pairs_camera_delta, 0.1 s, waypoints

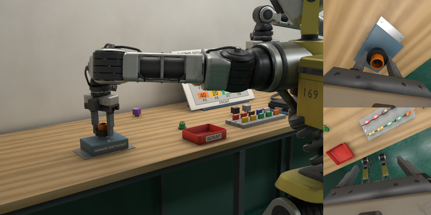R 359 -119 1318, 3 97 23, 93 -11 36, 110. L -191 76 1202, 3 97 22, 83 10 -55, 52. Base. Camera 407, -3 -97 -23

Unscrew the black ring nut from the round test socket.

R: position x=+1 y=+0 z=+0 | L: position x=+0 y=-2 z=+0 rotation rx=-1.0 ry=-50.2 rz=-11.2 grip=-10 | base forward=+1 left=+0 turn_left=+0.0
